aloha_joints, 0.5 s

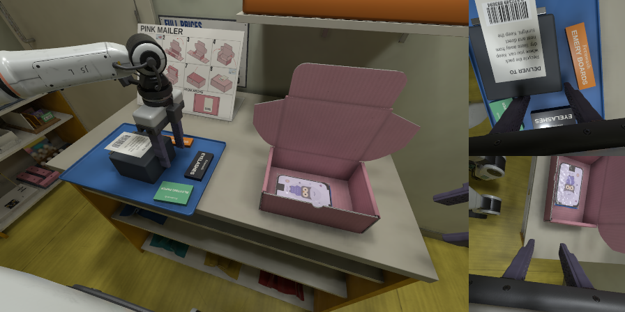R joints 83 73 -53 131 -78 97 -32, 368 -256 950, 25 18 -95, 97 0 25, 50. L joints 99 55 -97 99 -86 91 -47, 471 297 842, 0 4 -100, 100 -2 0, 70. Torso joints 246. Base. Head 16 45. Camera 148 22 1217, 68 20 -71, 28 -96 0
[1.736, 0.954, -1.696, 1.734, -1.500, 1.595, -0.817, 0.54, 1.452, 1.272, -0.929, 2.286, -1.369, 1.700, -0.554, 0.39, 0.246, 0.000, 0.000, 0.000, 0.281, 0.787]

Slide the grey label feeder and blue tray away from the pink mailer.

[1.723, 1.041, -1.688, 1.564, -1.535, 1.612, -1.089, 0.54, 1.452, 1.271, -0.929, 2.286, -1.370, 1.701, -0.552, 0.39, 0.246, 0.000, 0.000, 0.000, 0.278, 0.786]
